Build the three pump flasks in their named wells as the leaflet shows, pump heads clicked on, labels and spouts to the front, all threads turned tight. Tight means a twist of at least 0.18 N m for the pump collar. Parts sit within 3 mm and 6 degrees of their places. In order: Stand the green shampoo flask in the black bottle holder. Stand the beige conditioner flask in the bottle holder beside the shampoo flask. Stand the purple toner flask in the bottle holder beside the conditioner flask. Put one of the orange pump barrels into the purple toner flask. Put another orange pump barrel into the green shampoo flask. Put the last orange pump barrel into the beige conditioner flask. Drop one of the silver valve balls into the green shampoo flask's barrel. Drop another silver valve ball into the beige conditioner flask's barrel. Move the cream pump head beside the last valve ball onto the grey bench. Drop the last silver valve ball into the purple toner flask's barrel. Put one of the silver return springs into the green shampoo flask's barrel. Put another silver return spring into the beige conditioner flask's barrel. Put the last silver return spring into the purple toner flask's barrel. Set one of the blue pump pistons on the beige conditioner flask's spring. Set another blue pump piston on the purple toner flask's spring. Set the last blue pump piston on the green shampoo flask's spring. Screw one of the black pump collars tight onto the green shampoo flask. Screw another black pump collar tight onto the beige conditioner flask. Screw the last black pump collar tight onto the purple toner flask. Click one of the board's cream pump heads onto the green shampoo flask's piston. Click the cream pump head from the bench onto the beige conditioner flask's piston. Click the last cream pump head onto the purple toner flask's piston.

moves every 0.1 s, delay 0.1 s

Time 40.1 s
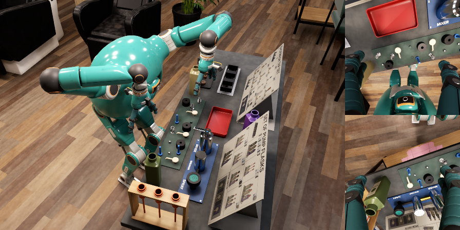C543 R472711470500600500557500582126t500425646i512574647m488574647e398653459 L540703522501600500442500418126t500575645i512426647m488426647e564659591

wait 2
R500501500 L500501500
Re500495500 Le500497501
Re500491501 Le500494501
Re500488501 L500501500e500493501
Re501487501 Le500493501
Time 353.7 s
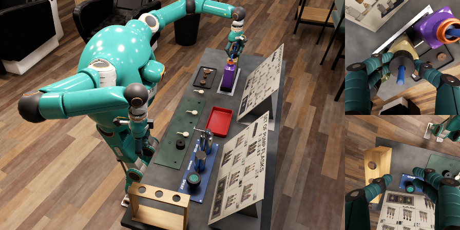C543 R477692416500600500503500600036t500473645i512526647m488526647e403641410 L589717612504600502415505448033t500526645i512477646m488475646e525665653

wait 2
L500500500500501500500
L500501500500510500500
L500501500500518500500
L499502500500513500500
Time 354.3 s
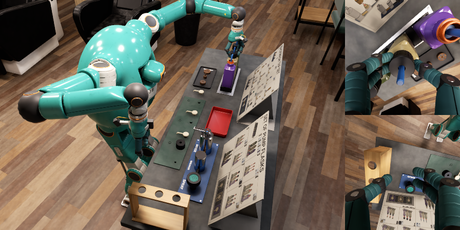C543 R477692416500600500503500600036t500473645i512526647m488526647e403641410 L589717612504600501410505456033t500526645i512476646m488475646e525665653

L500502500500505500500
L500502500
hold
hold
L500500500500500500500
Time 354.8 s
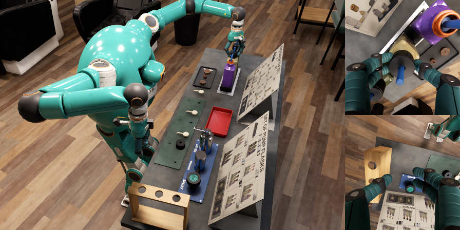C543 R477692416500600500503500600036t500473645i512526647m488526647e403641410 L589717612505600501407505463033t500526645i512476646m488475646e525665653

hold
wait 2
Lt500489497i500509498m500509498
L500501500500502500500t500498500i500502500m500502500
L499502500500503500500t500501500i500499500m500499500
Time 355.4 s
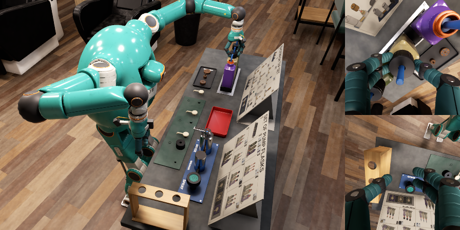C543 R477692416500600500503500600036t500473645i512526647m488526647e403641410 L589717612505600501408505462034t500527645i512476647m488475646e525665653

Lt500502500i500498500m500498500
Lt500503500i500497500m500496500
Lt500506500i500492500m500493500
Lt500508500i500490499m500491500
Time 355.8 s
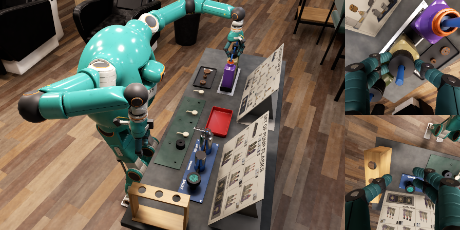C543 R477692416500600500503500600036t500473645i512526647m488526647e403641410 L589717612505600501407505464042t500530645i512471647m488471647e524665653

Lt500505501i500493500m500494500
Li500497500
Lt500501500
L501496500
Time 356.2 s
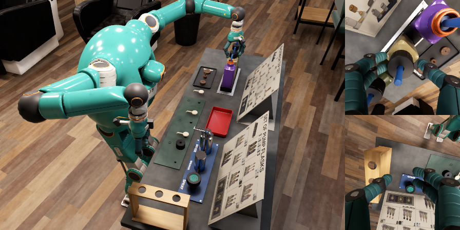C543 R477692416500600500503500600036t500473645i512526647m488526647e403641410 L589717612505600501407505464053t500536646i512465647m488465647e524665653

L501486500
L499475498
L497467495
L494465489500497501500
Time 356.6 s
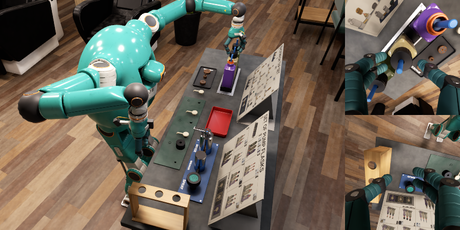C543 R477692416500600500503500600036t500473645i512526647m488526647e403641410 L588707611505600501407505464054t500536645i512465647m488465647e525662652

L490470482500489501500
L486478474500481500500
L481486465500475500500
L477494459500471501500e510494488
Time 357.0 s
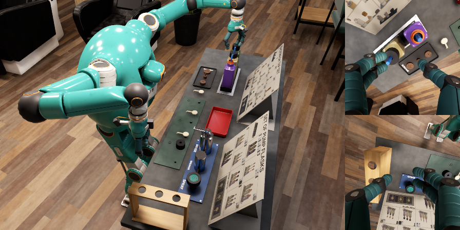C543 R477692416500600500503500600036t500473645i512526647m488526647e403641410 L583697602505600502416505445054t500536645i512465647m488465647e527660650

L475502456500469501500e512493485
L475506456500468501500
L474509456500468501500
L475509456500467500500e515498479
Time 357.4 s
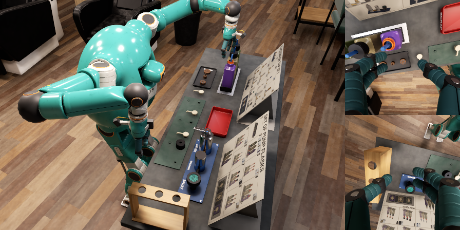C543 R477692416500600500503500600036t500473645i512526647m488526647e403641410 L571699580502600504455504411054t500536645i512465647m488465647e535659641

L475510455500467500500e515496476
L474509455499468500500e517501472
L474509456499468501500e517505470
L475510456500467501500e517506466
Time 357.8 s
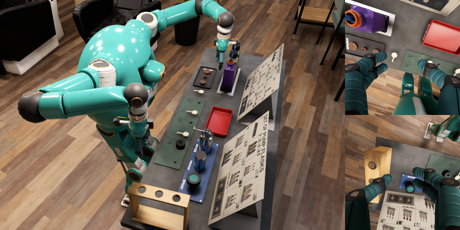C543 R477692416500600500503500600036t500473645i512526647m488526647e403641410 L560703560500600504503504400054t500536645i512465647m488465647e542659629

L475508455500467500500e515504464
L474510455499467500500
L475510456499468500500
L475509456500468500500
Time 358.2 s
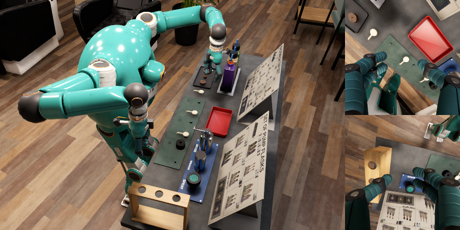C543 R477692416500600500503500600036t500473645i512526647m488526647e403641410 L549707540499600503550504414054t500536645i512465647m488465647e548661612

L475509456500467500500
L475510456500467500500
L475510456500468500500
L474509456499468500500
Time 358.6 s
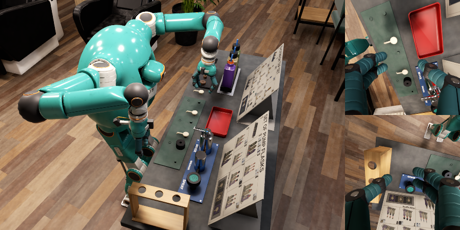C543 R477692416500600500503500600036t500473645i512526647m488526647e403641410 L538712520497600503585504448054t500536645i512465647m488465647e551663592

L475509456499468500500
L475509456500468500500
L474510456500467500500
L474511456499467499500
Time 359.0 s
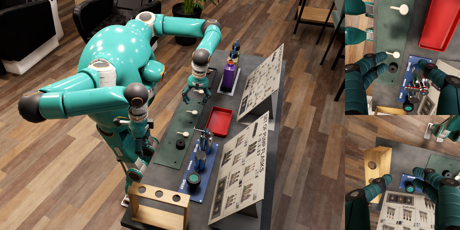C543 R477692416500600500503500600036t500473645i512526647m488526647e403641410 L527716501496600501600504495054t500536645i512465647m488465647e548664572

L475512457499468499500
L477513459500469500500
L480516464500472500500
L484518473499478500500
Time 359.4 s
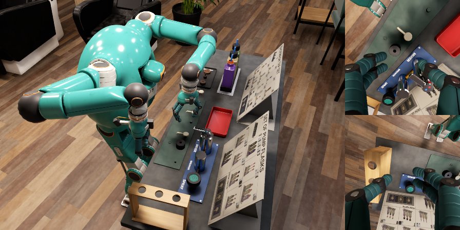C543 R477692416500600500503500600036t500473645i512526647m488526647e403641410 L517722482497600500591503540054t500536645i512465647m488465647e541666554

L491518485499488500500
L497515494499496500500
L499507498
L500502500
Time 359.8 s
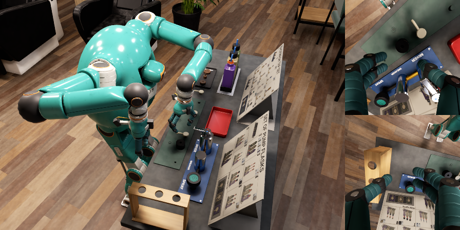C543 R477692416500600500503500600036t500473645i512526647m488526647e403641410 L514728478497600499586503550054t500536645i512465647m488465647e538669550

hold
hold
L500510500
L499522500
L499534500
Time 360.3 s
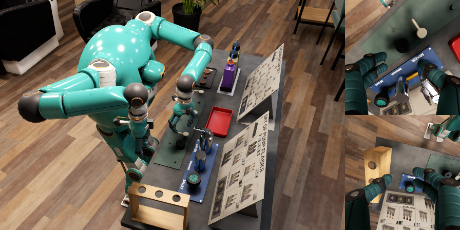C543 R477692416500600500503500600036t500473645i512526647m488526647e403641410 L514731478497600498586503550054t500536645i512465647m488465647e538672550

L499541500
L498543501
L499539501
L500530500
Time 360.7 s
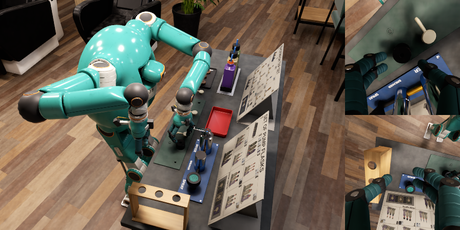C543 R477692416500600500503500600036t500473645i512526647m488526647e403641410 L514749478497600499586503550054t500536645i512465647m488465647e537682550

L500521500
L500511500
hold
hold
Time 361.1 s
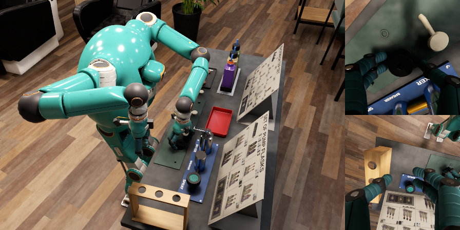C543 R477692416500600500503500600036t500473645i512526647m488526647e403641410 L514757478497600498586503550054t500536645i512465647m488465647e536685550

Lt500496500i500504500m500504500
Lt500495500i500505500m500505500
Li500505500m500505500
Lt500495500i500505500m500505500
Lt500495500i500505500m500505500
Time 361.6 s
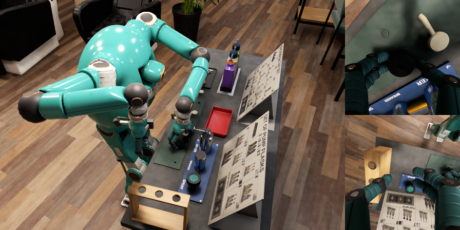C543 R477692416500600500503500600036t500473645i512526647m488526647e403641410 L514757478497600498586503550044t500531645i512470647m488470647e536685550

Lt500495500i500506500m500505500
Lt500495500i500505500m500505500
Lt500501500i500506500m500500499
Lt500493498i500505498m500505498
Lt500485496i500510497m500511497
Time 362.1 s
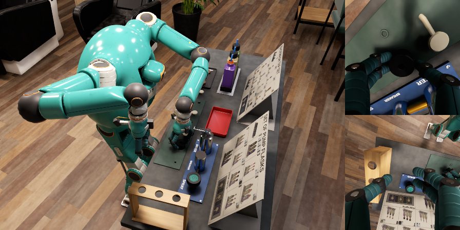C543 R477692416500600500503500600036t500473645i512526647m488526647e403641410 L514757478497600498586503550038t500529646i512475647m488473646e536685550

Lt500484495
Lt500486496
Lt500486496i500510497m500511498
hold
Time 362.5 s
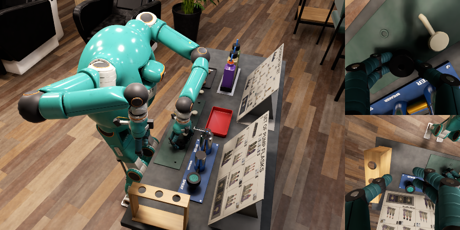C543 R477692416500600500503500600036t500473645i512526647m488526647e403641410 L514757478497600498586503550035t500526645i512475647m488474646e536685550

hold
L500489500
L501476501
L504467506500498499500
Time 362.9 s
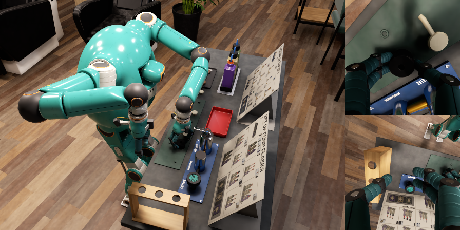C543 R477692416500600500503500600036t500473645i512526647m488526647e403641410 L514753478497600498587503550035t500526645i512475647m488474647e537682550

L508465512500495500500
L515468522501492500500
L521474532501490501500t500484495i500512497m500512497
L525479538500488501500t500483494i500513496m500514496
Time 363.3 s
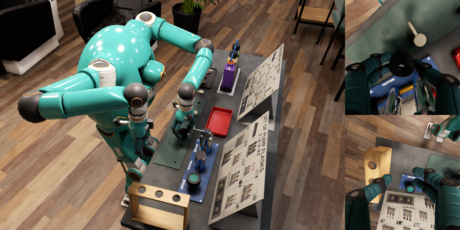C543 R477692416500600500503500600036t500473645i512526647m488526647e403641410 L518739486498600498582503558035t500526645i512475647m488474647e543674560

L527482542500487500500t500481493i500515495m500515495
L528482543501487500500
L528482542501487500500
L528482542501487500500i500514496m500515496
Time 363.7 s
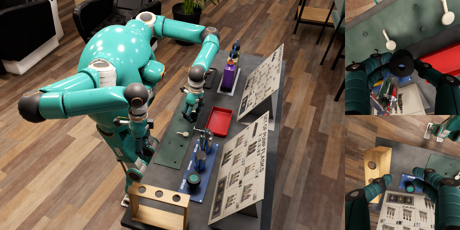C543 R477692416500600500503500600036t500473645i512526647m488526647e403641410 L530730504498600497569503573034t500526645i512475646m488475646e550669581

L528482543501487501500t500483495i500512497m500513497
L528482542500487501500t500487496i500510497m500510497
L528482542500487500500
L528482542501487500500m500511497
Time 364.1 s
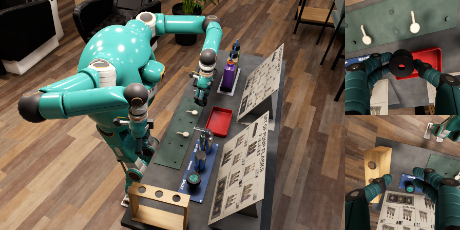C543 R477692416500600500503500600036t500473645i512526647m488526647e403641410 L543722523498600497553504585034t500526645i512475646m488474646e550665602

L528482542501487500500
L528481542501488500500
L528482543501488500500
L528482543500487500500
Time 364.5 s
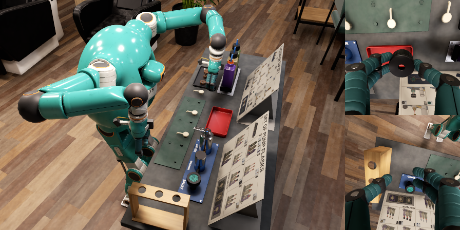C543 R477692416500600500503500600036t500473645i512526647m488526647e403641410 L555714542499600497535503594034t500526645i512475646m488474646e546659620

L528482542500487500500
L528482542501487500500
L528482542501487500500e484487526
L528481542500487500500
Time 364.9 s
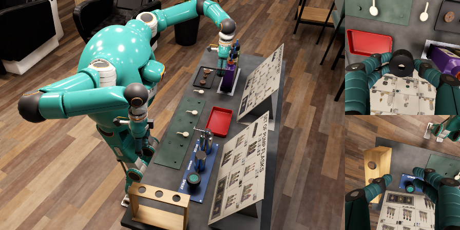C543 R477692416500600500503500600036t500473645i512526647m488526647e403641410 L567706562499600497516503599034t500526645i512475646m488474646e539654634

L528481543500487499500
L528483543501487500500
L528483541501487500500
L524486536501489499500t500486496i500511497m500512497
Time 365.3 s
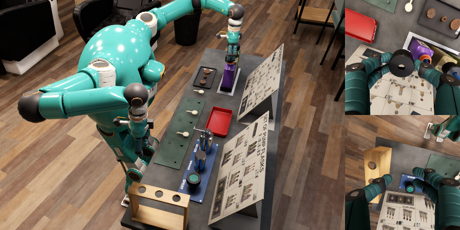C543 R477692416500600500503500600036t500473645i512526647m488526647e403641410 L579698581500600497495503600034t500526645i512475646m488474646e533651641

L520490531500491499500t500487496i500510497m500511497
L514498521500494500500
L508506512501497500500
L503506504
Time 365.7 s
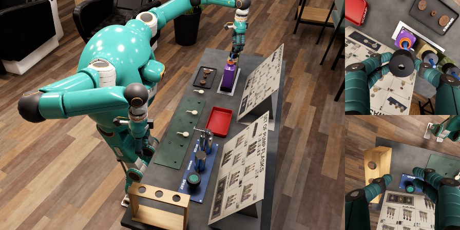C543 R477692416500600500503500600036t500473645i512526647m488526647e403641410 L587695592500600497484503599034t500526645i512475646m488474646e532651643

L501502501
hold
hold
L493504498
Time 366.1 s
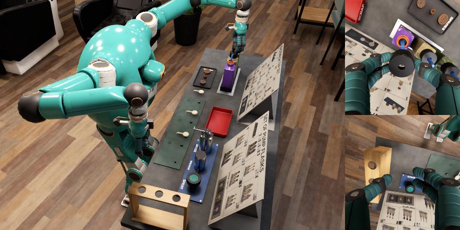C543 R477692416500600500503500600036t500473645i512526647m488526647e403641410 L587696593501600497483503599034t500526645i512475646m488474646e531651643

L488509497499500500500
L489514498499500501500
L493518499
L496518499
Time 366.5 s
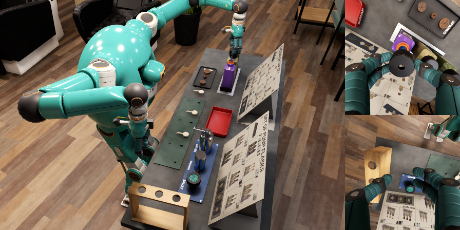C543 R477692416500600500503500600036t500473645i512526647m488526647e403641410 L583702592500600497483503599034t500526645i512475646m488474646e530652646

L499514500
L500508500
hold
hold
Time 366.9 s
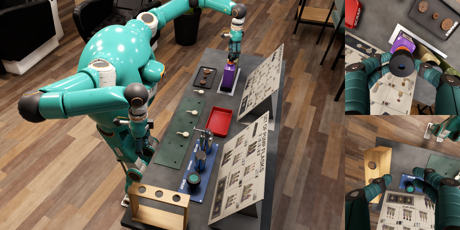C543 R477692416500600500503500600036t500473645i512526647m488526647e403641410 L583706592500600497483503599034t500526645i512475646m488474646e530654646

hold
L500501500
L500502500
L500503500
L500504500
L500505500
